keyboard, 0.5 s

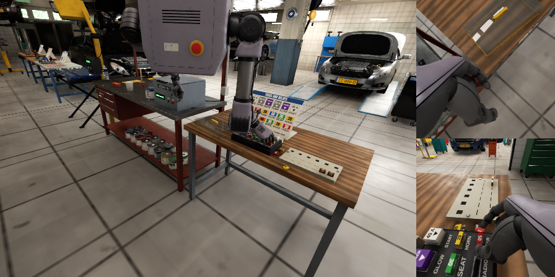R 395 543 1071, 43 82 37, 59 6 -81, 20, tips 14 23 124, 23 72 126, 5 44 67, -12 41 60, -27 39 54. L -235 413 1438, -41 82 -40, -72 -56 -40, 24, tips 15 -20 124, 23 -73 125, 5 -44 74, -11 -40 66, -27 -38 59. Base. Camera 631, 2 46 89, 100 -4 0

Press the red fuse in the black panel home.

R> d2 r1 w1 k2 e1 j3 x16 thumb 0 12 1 index -1 -12 0 middle 0 -1 5 ring 0 0 4 little 0 -2 5
